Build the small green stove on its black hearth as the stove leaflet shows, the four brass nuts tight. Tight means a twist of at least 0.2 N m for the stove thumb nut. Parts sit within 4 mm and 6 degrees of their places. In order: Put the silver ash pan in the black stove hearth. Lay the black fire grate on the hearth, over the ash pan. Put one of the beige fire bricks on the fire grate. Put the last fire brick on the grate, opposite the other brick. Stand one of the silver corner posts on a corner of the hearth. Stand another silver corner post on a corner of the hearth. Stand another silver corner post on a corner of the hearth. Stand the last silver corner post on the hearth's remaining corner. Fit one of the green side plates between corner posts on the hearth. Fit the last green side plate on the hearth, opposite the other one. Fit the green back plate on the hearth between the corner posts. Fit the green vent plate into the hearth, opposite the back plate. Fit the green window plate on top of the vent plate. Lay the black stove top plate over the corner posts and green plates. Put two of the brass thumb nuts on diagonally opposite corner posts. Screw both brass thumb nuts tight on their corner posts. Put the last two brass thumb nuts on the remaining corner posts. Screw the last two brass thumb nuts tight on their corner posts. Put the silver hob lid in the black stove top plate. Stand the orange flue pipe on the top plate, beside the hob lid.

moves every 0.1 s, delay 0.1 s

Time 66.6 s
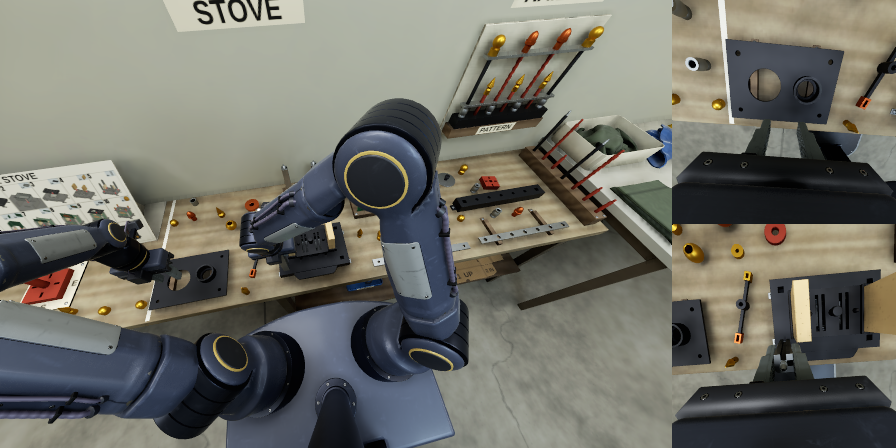C557 R456653323495597524598500520022e511539297 L379657306501600500598499519038e402539259

R501498499
hold
hold
hold
R501499499500500500516
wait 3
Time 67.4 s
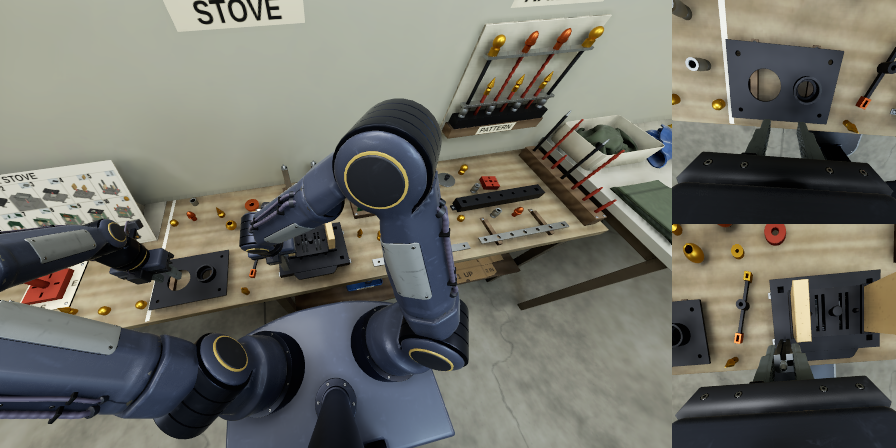C557 R456653323495597525598500520022e511539297 L379657306501600500598499519038e402539259

hold
R501500500
hold
hold
R501499499
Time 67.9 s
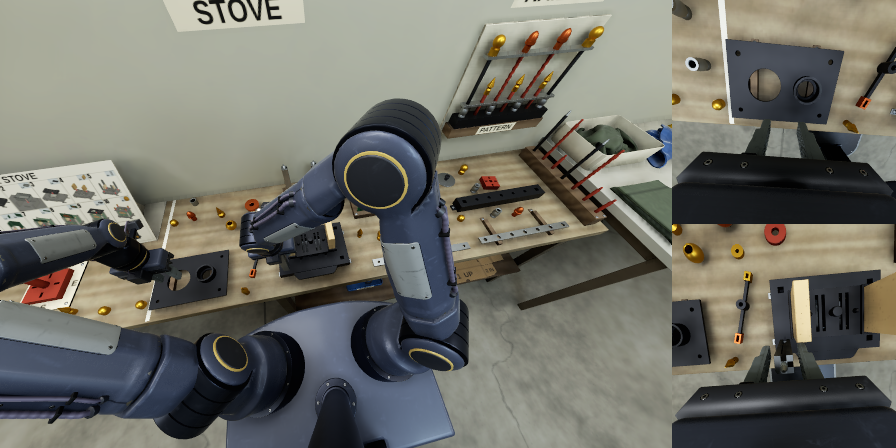C557 R456653324495597525598500520038e511539297 L379657306501600500598499519038e402539259

hold
hold
hold
R501492499
R502483501
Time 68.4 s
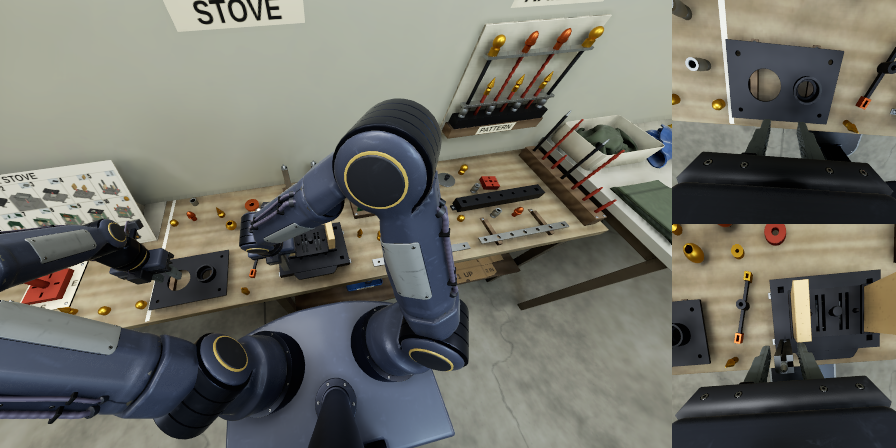C557 R456653323495597525598500520038e511539297 L379657306501600500598499519038e402539259

R503471507
R504462515500500500503
R507464526
R509470537
R512479547
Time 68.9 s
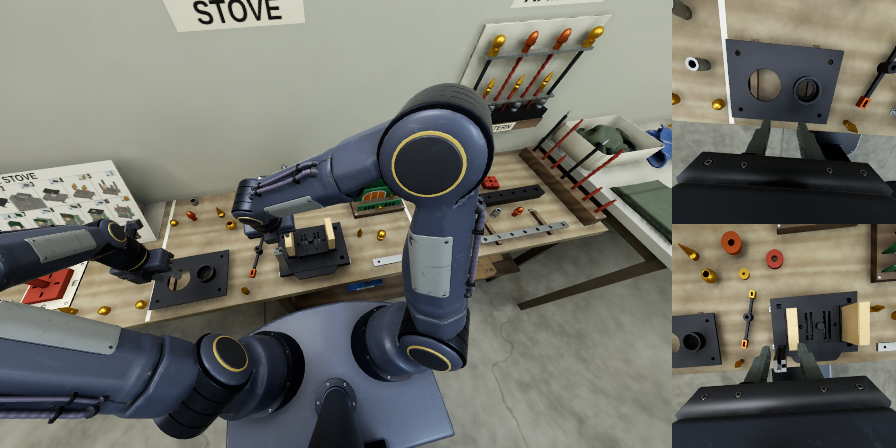C557 R458637332495597524598500520038e521536298 L379656306501600500598499519038e402539259

R513484555
R514491558
R514496560501500500500
R514499559
R514500560
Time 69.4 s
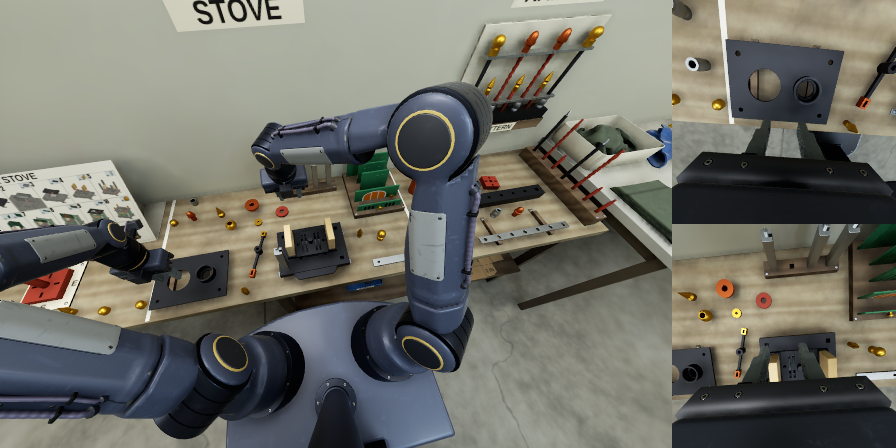C557 R464631363495597524598500520041e526540308 L379657306501600500598499519038e402539259

R515501559
R515501560
R514501560
R513502558
R513505556
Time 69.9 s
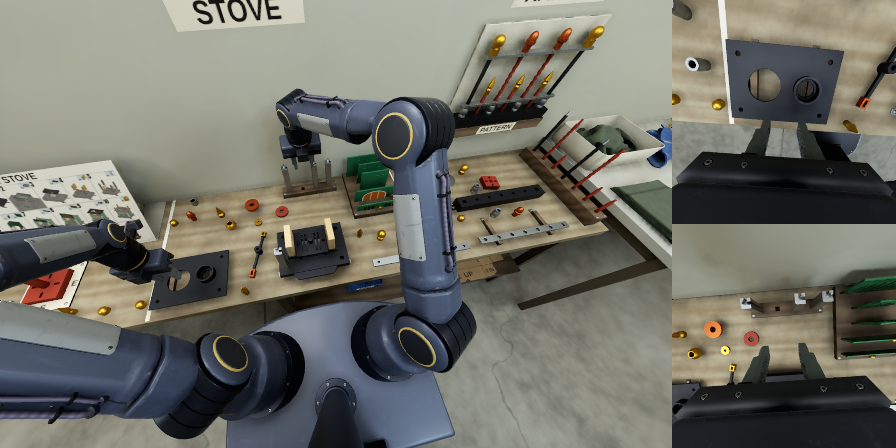C557 R472632396495597524598500520041e525551324 L379657306501600500598499519038e402539259

R512510549
R510517538
R506522524
R503519511
R501514503
